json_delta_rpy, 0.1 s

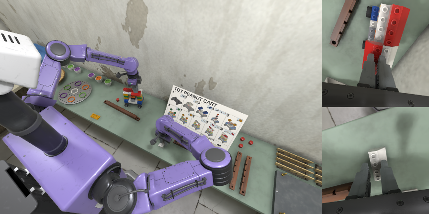R 413 -155 33, 0 0 -100, -3 100 1, 23. L 563 181 151, 0 0 -100, 90 45 0, 9. Base. Camera 80 -372 896, 49 36 -79, 58 -81 0

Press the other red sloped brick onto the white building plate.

{"left": {"position": {"x": -0.3, "y": 0.8, "z": 0.1}, "grip": 0.00}}
